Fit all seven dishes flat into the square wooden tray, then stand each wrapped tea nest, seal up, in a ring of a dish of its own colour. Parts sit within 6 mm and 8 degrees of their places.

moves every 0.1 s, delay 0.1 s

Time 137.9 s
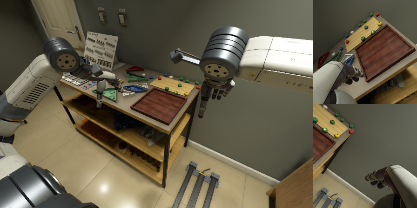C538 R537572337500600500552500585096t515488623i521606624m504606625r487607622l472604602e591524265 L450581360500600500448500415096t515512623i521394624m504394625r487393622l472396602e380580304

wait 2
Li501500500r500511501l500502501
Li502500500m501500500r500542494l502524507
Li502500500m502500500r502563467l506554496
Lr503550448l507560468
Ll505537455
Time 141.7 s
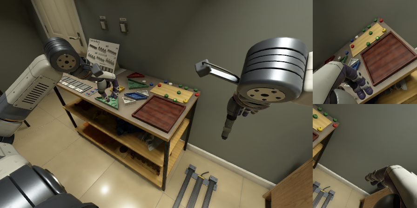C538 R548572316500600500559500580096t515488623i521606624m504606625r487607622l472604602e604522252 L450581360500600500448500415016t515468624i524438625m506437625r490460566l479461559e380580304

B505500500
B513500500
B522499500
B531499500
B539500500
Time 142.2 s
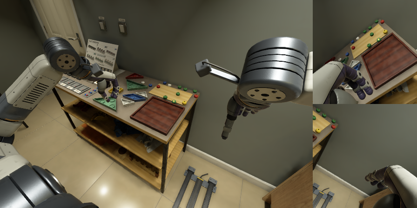C538 R548572317500600500559500580096t515488623i521606624m504606625r487607622l472604602e604522251 L450581360500600500448500415016t515468624i524438625m506437625r490460566l479461559e379580303

B546499500
B552499501
B558499501
B563498500
B566498500
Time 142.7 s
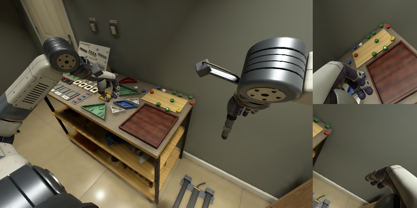C538 R548572317500600500559500580096t515488623i521606624m504606625r487607622l472604602e603522249 L450581360500600500448500415016t515468624i524438625m506437625r490460566l479461559e378580302

R501501501 B569499500
B571499501
B572499501
B571498500
B570498500
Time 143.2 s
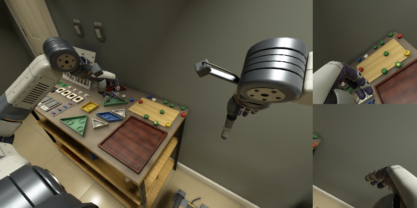C538 R548572316500600500559500580096t515488623i521606624m504606625r487607622l472604602e602522248 L450581360500600500448500415016t515468624i524438625m506437625r490460566l479461559e378580301

B570499500
B566499501
B562498501
B556498500
B551499500
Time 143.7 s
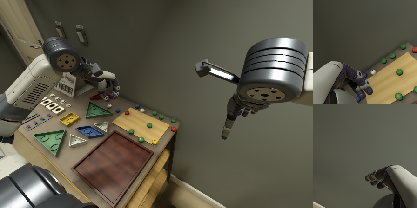C538 R548572316500600500559500580096t515488623i521606624m504606625r487607622l472604602e602522248 L450581360500600500448500415016t515468624i524438625m506437625r490460566l479461559e378579301

B543499500
B536499500
B528500500
B520500500
B511499500
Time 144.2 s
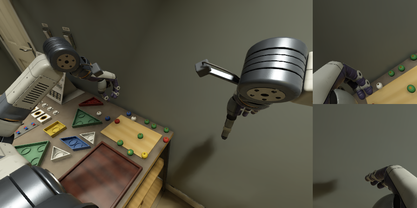C538 R548572316500600499559501580096t515488623i521606624m504606625r487607622l472604602e603522250 L450581360500600500448500415016t515468624i524438625m506437625r490460566l479461559e379579302

hold
hold
hold
hold
hold
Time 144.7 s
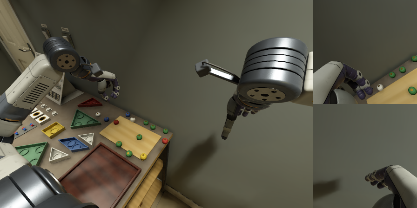C538 R548572317500600500559500580096t515488623i521606624m504606625r487607622l472604602e605522252 L450581360500600500448500415016t515468624i524438625m506437625r490460566l479461559e380580304

hold
hold
hold
hold
hold
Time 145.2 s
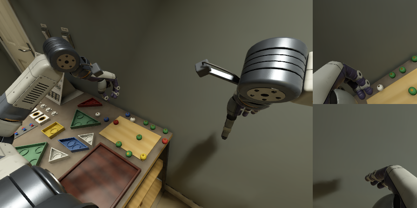C538 R548572316500600500559500580096t515488623i521606624m504606625r487607622l472604602e604522252 L450581360500600500448500415016t515468624i524438625m506437625r490460566l479461559e380580304

hold
L491509507
L481518514
L471529521
L465534526500501500500
